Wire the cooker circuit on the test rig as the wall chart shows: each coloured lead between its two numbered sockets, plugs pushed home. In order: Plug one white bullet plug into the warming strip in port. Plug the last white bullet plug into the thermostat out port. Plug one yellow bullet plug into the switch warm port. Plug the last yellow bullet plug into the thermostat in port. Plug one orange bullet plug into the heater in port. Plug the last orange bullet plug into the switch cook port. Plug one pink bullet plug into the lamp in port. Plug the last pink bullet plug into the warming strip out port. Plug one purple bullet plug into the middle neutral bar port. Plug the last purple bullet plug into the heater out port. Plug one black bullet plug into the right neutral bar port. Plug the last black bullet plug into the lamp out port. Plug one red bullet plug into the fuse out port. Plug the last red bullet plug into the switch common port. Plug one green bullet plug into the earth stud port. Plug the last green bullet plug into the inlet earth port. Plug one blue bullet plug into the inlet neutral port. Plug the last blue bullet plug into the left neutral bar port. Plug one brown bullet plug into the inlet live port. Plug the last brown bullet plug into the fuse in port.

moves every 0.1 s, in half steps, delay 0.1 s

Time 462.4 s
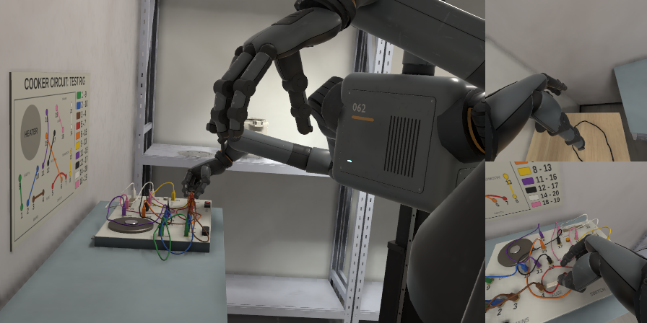C511 R473598623476577441418517555006t516530623i525563625m506544575r487540567e584562596 L510517395500600501584500554096t517513622i529394623m506393625r482393621e606512376

R500528504502512500500
R500512502
hold
hold
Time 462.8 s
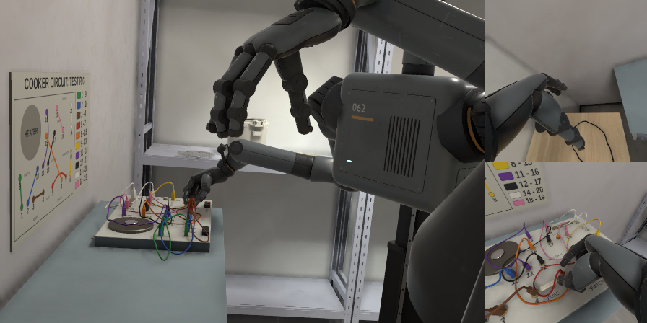C511 R473604625469578446425516565007t517530623i525563625m506544575r487540567e586565592 L510517395500600501584500554096t517513622i529394623m506393625r482393621e606512376

hold
hold
R500506500
R500514498
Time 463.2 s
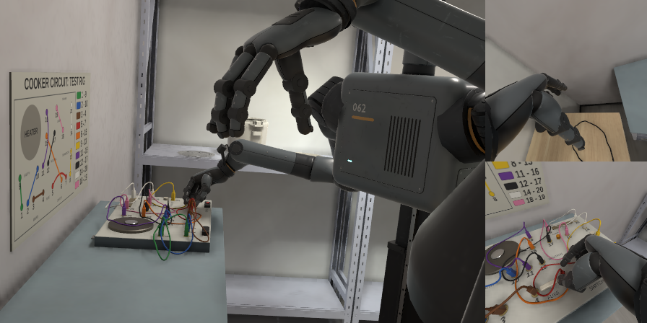C511 R473604624469578446425516565007t517530623i525563625m506544575r487540567e586565592 L510517395500600501584500554096t517513622i529394623m506393625r482393621e606512376

R500516498
R502512500
R502510500
R500506500
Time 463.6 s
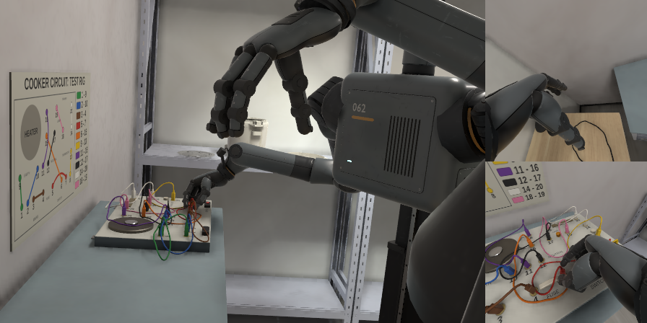C511 R473606624469578446425516565007t517530623i525563625m506544575r487540567e585566591 L510517395500600501584500554096t517513622i529394623m506393625r482393621e606512376

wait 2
R500500500
hold
Rt500502500i500499500
Rt500504500i499496500
Rt500504500
